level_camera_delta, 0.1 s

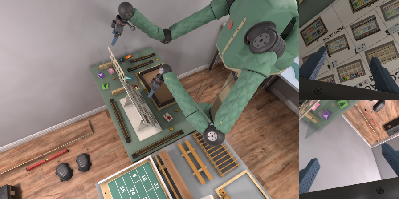R -234 733 983, -48 87 -3, 6 0 -100, 110. L 16 1035 753, -44 86 -25, -23 -37 -90, 76. Base. Camera 1267, 0 83 56, 100 -1 0

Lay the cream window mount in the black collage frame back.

R498437499499500515500 L469513555486510512500 B500500500
